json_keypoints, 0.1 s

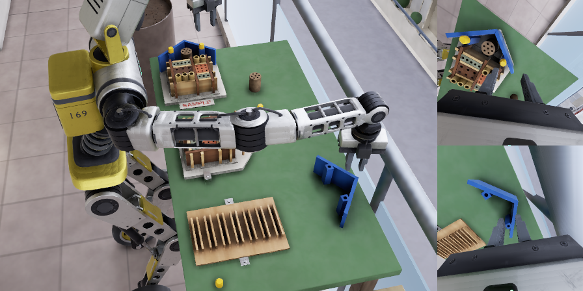R 610 -363 144, 0 -1 -100, 95 -32 1, 24. L 376 343 172, 1 0 -100, 96 28 1, 49. Base. Camera 72 -1050 1112, 16 65 -74, 97 -25 -2
{"right": {"points": [609.7, -362.0, 263.6, 589.7, -355.6, 143.4, 630.9, -369.7, 143.7]}, "left": {"points": [375.4, 343.1, 291.6, 409.2, 352.7, 171.8, 342.9, 333.5, 171.4]}, "base": [0.0, 0.0, 0.000]}

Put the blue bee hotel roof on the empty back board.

{"right": {"points": [610.4, -346.9, 254.6, 589.4, -347.2, 134.4, 632.9, -347.5, 134.7]}, "left": {"points": [375.4, 343.2, 291.4, 409.2, 352.8, 171.6, 342.9, 333.5, 171.3]}, "base": [0.2, -0.1, 0.000]}
